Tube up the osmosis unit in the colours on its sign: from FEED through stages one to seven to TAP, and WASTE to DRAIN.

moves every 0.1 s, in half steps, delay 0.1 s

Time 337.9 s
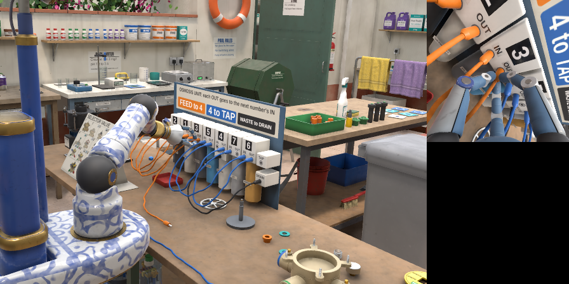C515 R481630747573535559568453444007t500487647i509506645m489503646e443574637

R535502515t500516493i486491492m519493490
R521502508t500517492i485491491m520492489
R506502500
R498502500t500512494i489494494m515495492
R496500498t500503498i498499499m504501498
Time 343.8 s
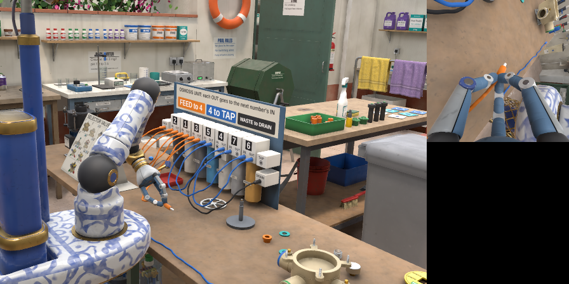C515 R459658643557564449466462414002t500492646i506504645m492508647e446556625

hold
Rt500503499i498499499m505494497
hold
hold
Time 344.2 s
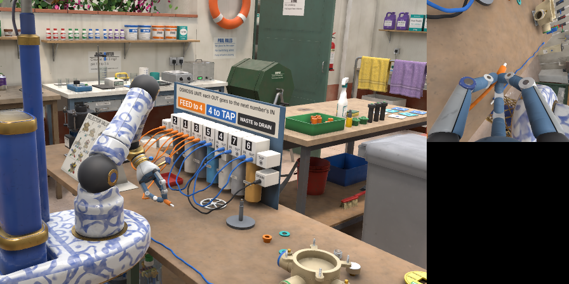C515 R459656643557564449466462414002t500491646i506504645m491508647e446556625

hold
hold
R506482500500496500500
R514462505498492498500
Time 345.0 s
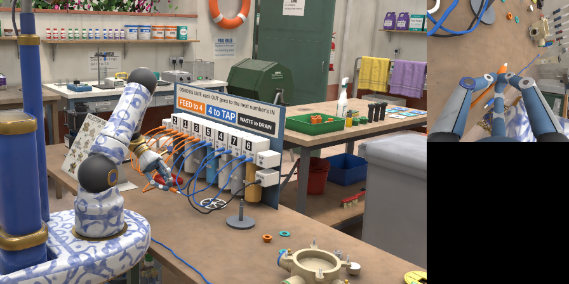C515 R465643650567562459481461410002t500491646i506504645m491508648e444549619

R530436576497452492500t500504498i497498499m506494496e491482483
R530442582497448492500t500505498i496498498m507493495e495486484
R532450587497448492500
R530456588499446492500
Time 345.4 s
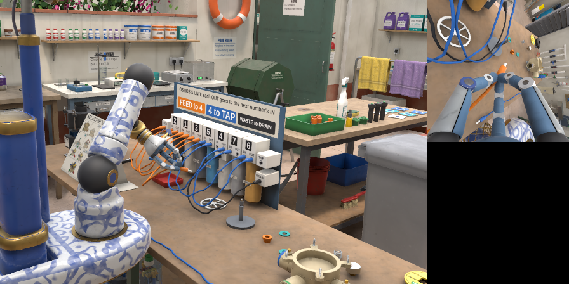C515 R472630668580557484511458410002t500492646i506504645m492508647e442546616

R529466592501446492500i496497498
R531474595503446492500
R533480597503446492500
R533488597503446492500t500505497m508493495
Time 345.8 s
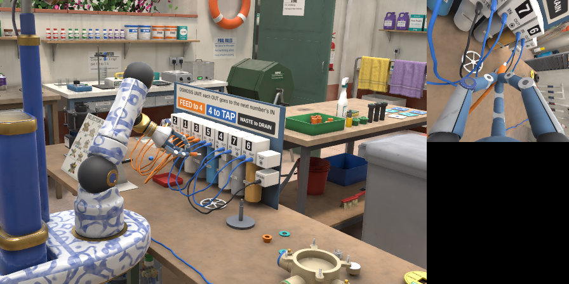C515 R478624689584553515542457420002t500492646i506503645m492508647e443544614

R535498595502448494500
R539506591502452496500
R538516579504460496500
R537524567504470498500
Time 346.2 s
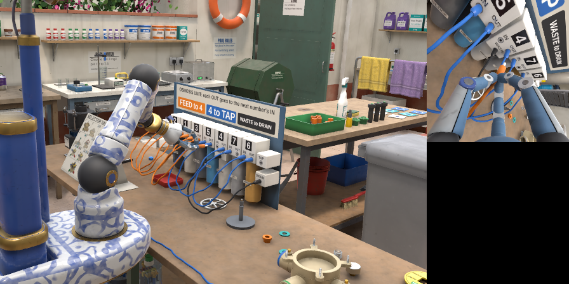C515 R486624708576549542564456437002t500491646i506503645m492507647e448547615

R531526548502480498500
R526522530502490500500
R515514513
R506508504
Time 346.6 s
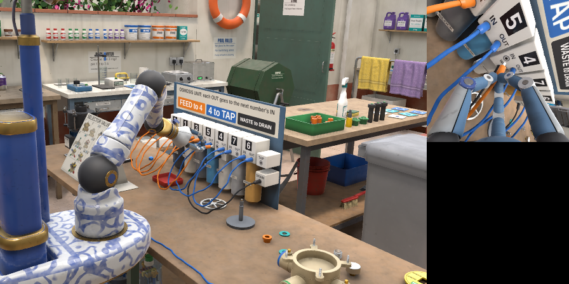C515 R491629716572548549569456442002t500491646i506503645m492507647e452552618

R500502500500498500500t500504499i498499499m505494497
hold
Rt500504498
Rt500505498i497499499m506494496
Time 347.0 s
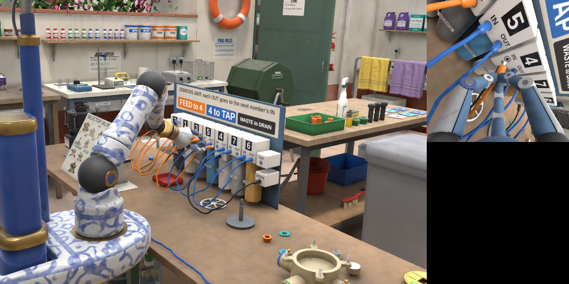C515 R491629716572548550569456443002t500491647i506503645m492507648e452552618

R500500500
hold
hold
hold
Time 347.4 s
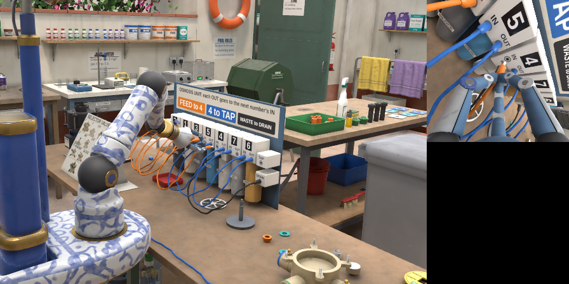C515 R491629716572548550569456443002t500492647i506504645m492507648e452552618

Ri497498498
hold
R502500500500502502500
R506500504498508504500
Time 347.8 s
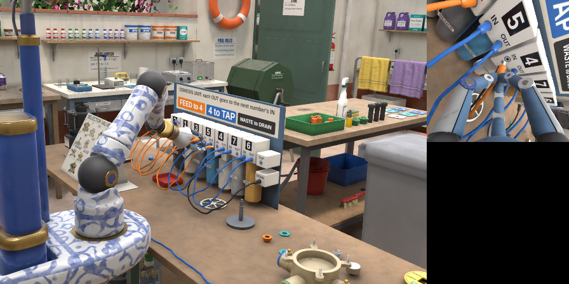C515 R491629716572549550569456442002t500492647i506504645m492507648e452552618

R509498511496514506500
R511498513496514506500
R511500509498510506500
R512498507
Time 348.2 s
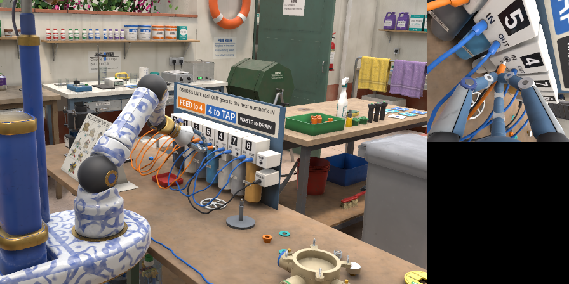C515 R494629718574553542566457438002t500492647i506504645m492507648e452555621

R510498507
R510500507
R510498507
R510498507
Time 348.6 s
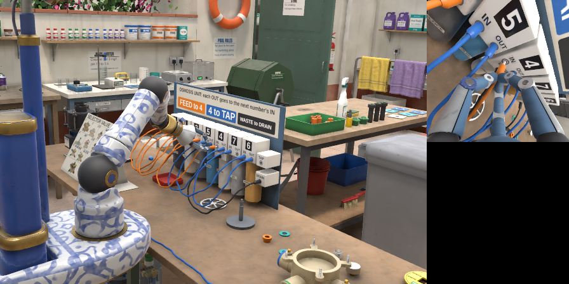C515 R496629720574553541565458437002t500492647i506504645m492507648e453557622

R510498507
R512498507m507494496
R516500507t500506497i496497498m508493495
R518500507
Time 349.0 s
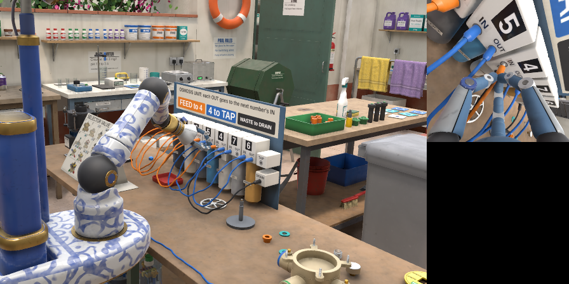C515 R497628721574553541566458437001t500491647i506503645m491506648e454557622

R518500507
hold
R508502503
R500502500
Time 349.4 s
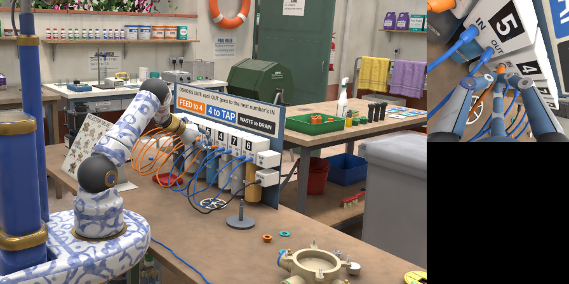C515 R498628721574553541566458437001t500491647i505503645m491505647e454558623

R496502498
R496500498
Rt500507496i495497497m510494494
Rt500506497m509495495
Rt500505498i498499499m507496496
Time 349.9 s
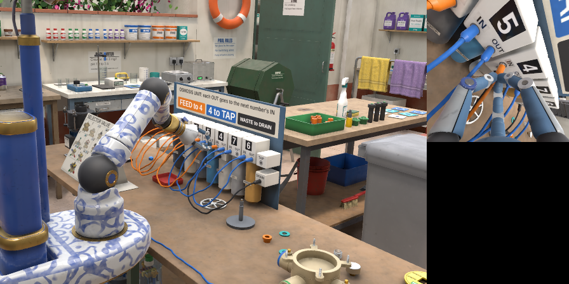C515 R497629721574553541565458437001t500492647i505504645m491506648e454557622

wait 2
R496500500
hold
Ri497498498
Rt500506497i496497498m509494495
Rt500507496i495496497m510493494
Ri494496497
R498498498502498496500t500505497i497498498m508494495
R500500498505492490500t500497499i504502500m501499498
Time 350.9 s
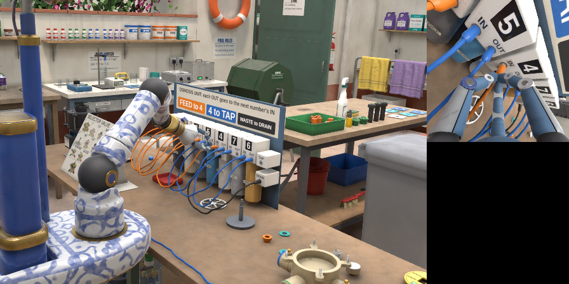C515 R497629721574553542565458437001t500492647i505503645m491506647e453557622

R500502498507488488500t500491500i511505501m494503499
R502502498509488487500t500490500i511506501m493504499
R502504500511488487500t500492500m492503499
R504508500509486487500m496502500
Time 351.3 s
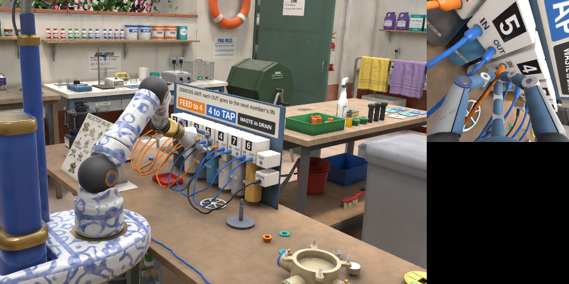C515 R497629721575543550566455440018t500483647i514508646m486509646e453556622

R502510498507488486500t500499500i502501501
R498510496507492490500
R498508496504494494500
hold
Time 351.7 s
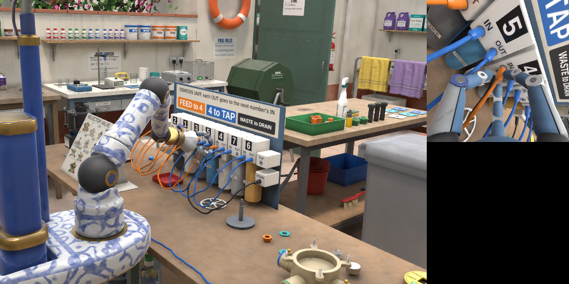C515 R497631721574535558567453443023t500481646i517510647m483510646e454557622

hold
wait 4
R502500500
hold
hold
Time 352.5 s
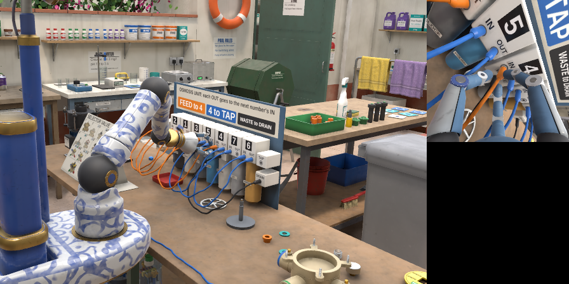C515 R498631721573534559567453443023t500481646i517510647m483510646e454557622

R504500502t500501501i499499500
R508500503500502500500t500505500i495497500m503498500
R508502503
Rt500506500i495497500m504498501
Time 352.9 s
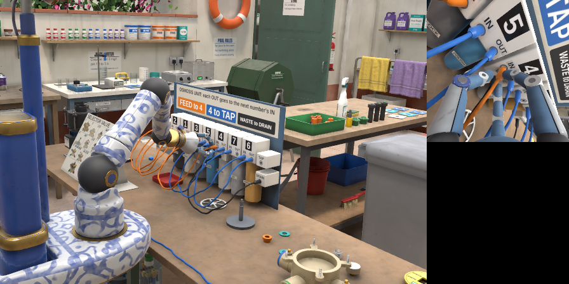C515 R499631721574534558567453442017t500484647i514508647m485509646e455557622

R502500502t500505500i499500499m504498500
Rt500505500i500500499m504497500
R502498502t500506500m505497500
R502496500t500501500m505497500
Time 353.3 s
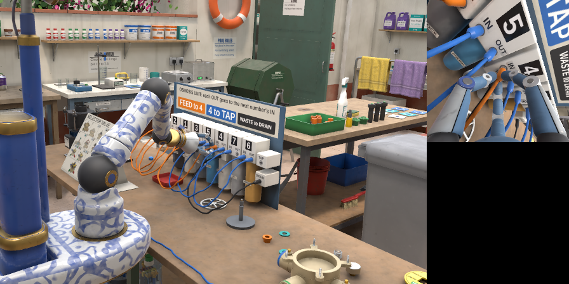C515 R499631721574534558567453443011t500490647i513508646m488507647e455558622

R504494500t500506497i493496497m507496496e508500497
R506494502t500514492i483490491m517490489
R510496505t500522487i475485483m525485481
R514498507t500523486i474485481m527485479
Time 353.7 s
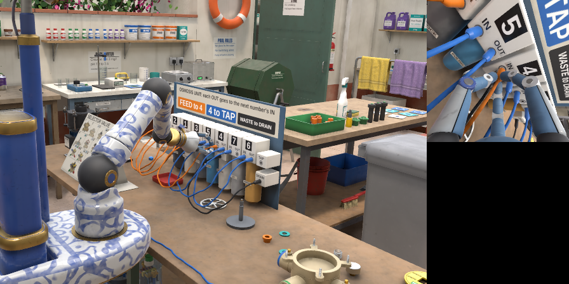C515 R499630721574535558567453443007t500491647i511506646m489506647e456557622

R518498507i475486482m527485480
R521500508
R523500510
R527500512
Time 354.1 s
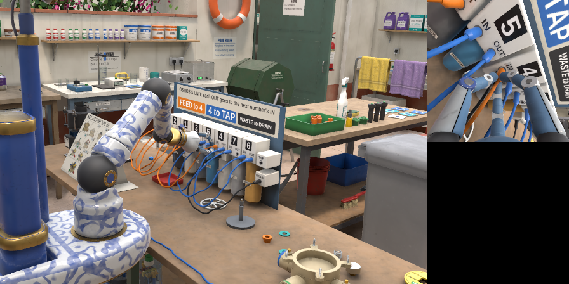C515 R499630722573535558567453443006t500491646i510506645m489505646e456558622

R531500512
R533500514
R533498510
R537498513
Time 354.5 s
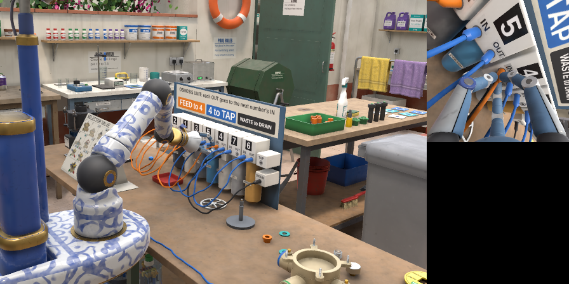C515 R500630723573535559568453443006t500491647i510506645m489505646e456559622

hold
hold
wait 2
R520498505
R506498500t500522487m527487481
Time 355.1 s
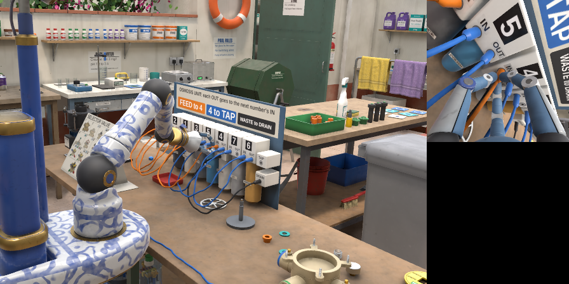C515 R501630722573535559568453444006t500490647i510506645m489504646e456558622

R500498498t500516491i482490489m520490487
R498496496t500503497i494497497m507498496
R494492494t500494500i503502501m497503500
R491484489t500493500i505503501m496504500
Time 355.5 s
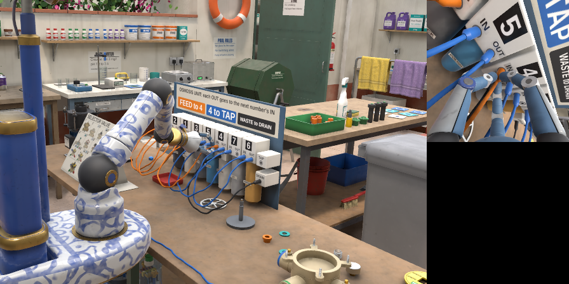C515 R500630722574534558567453443008t500489647i511505645m489505646e456557622

R487474487t500494500i506504502m496505501
R483466487t500497500i503502501m497502500
R473454480m499501500
R466444473t500501500
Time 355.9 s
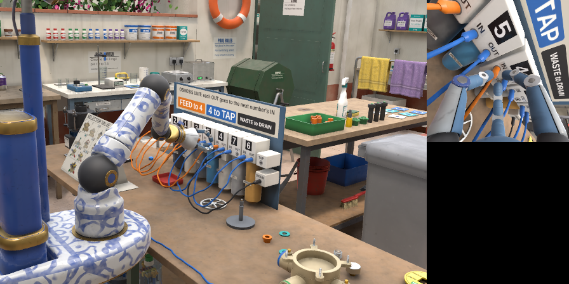C515 R497624719574534558567453443019t500482647i515509647m485509646e453551617

R464440473
R470442478
R479450484
R489462491
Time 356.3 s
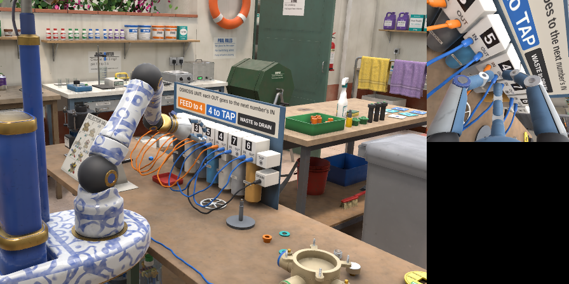C515 R490612714574534558567453443019t500483647i515509647m485509646e447543610

R496480498
R500494500
hold
hold
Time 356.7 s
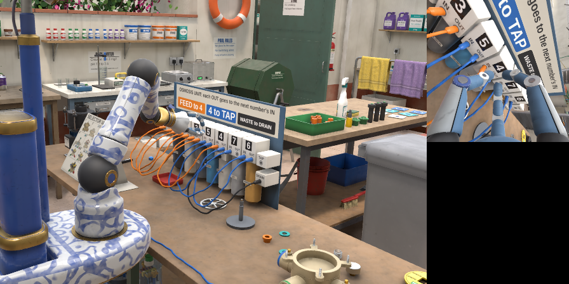C515 R489609713574534558567453443018t500483647i515509647m485509646e447542609

B496500500
B484500500
B467500500
B455500500
B451500500
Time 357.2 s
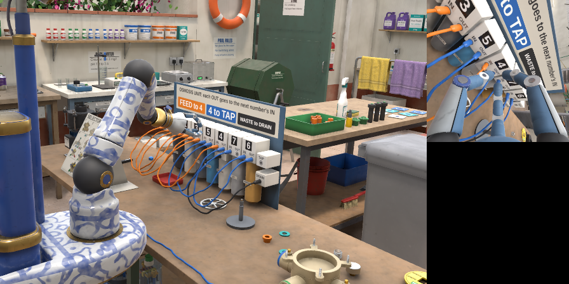C515 R482609708574534558567453443018t500483647i515509647m485509646e437542602

B455500500
R502500500 B466500500
B483500500
hold
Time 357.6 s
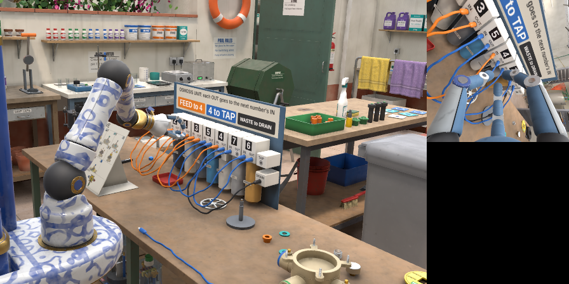C515 R468608697574534558567453442018t500483647i515509647m485509646e426542593

hold
hold
hold
hold
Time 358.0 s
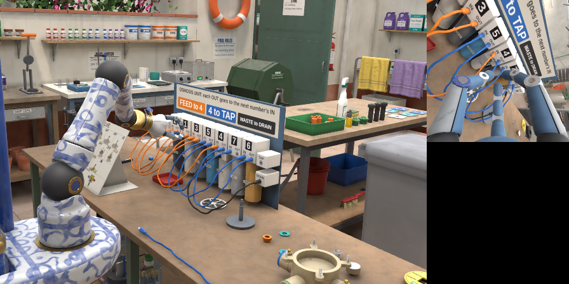C515 R468608697574534558567453442018t500483647i515509647m485509646e426542593

hold
hold
R493502483502500504500
R484504467505502510500
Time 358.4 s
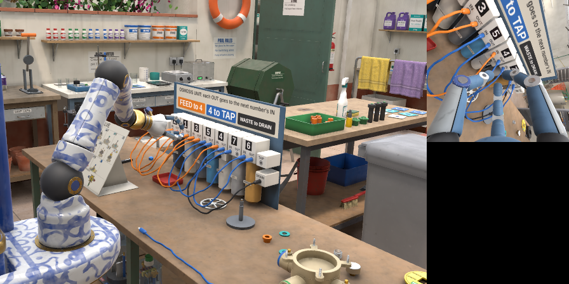C515 R468609697574534558567453442018t500483647i515509647m485509646e426541592

R481504454510502523500
R483508453511504535500
R484514447513504545500
R482520441512502551500
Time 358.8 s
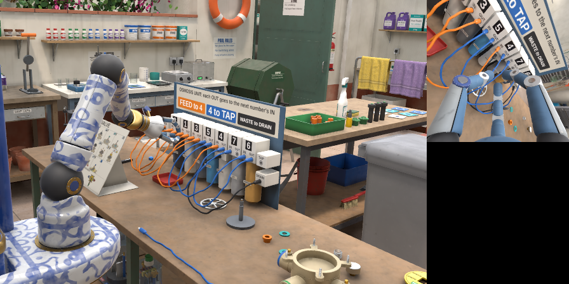C515 R464610687568544560573471438018t500483647i515509647m485509646e424535582

R485528437508500555500
R487534433504498556500
R487540431502494554500
R487544427502492552500
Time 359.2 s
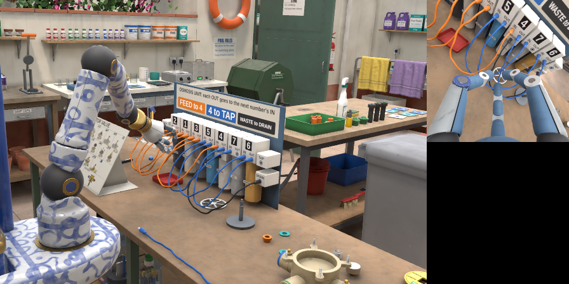C515 R460617674546562563578505438018t500483647i515509647m485509646e421529568

R490550423500492552500
R492558421498492550500e527498460
R492564417498490550500e547506463
R492568413498490550500e552510470
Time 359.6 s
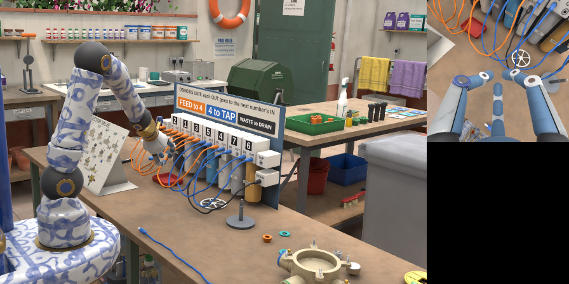C515 R457628658518574565574533442018t500483647i515509647m485509646e424528560

R491568411498490548500
R493572411499490546500
R495576407499490546500
R495578405499490544500
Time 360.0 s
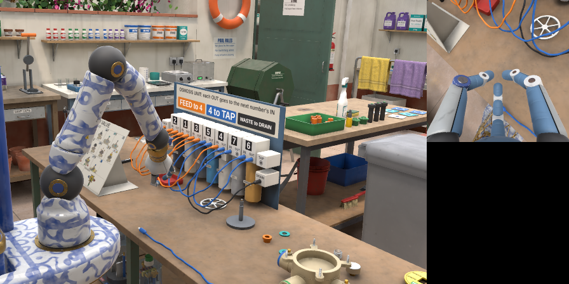C515 R455642639488575565563556446018t500483647i515509647m485509646e438532555

R495580407497490542500
R497580412497492538500
R498574422498492532500
R499564434496494526500
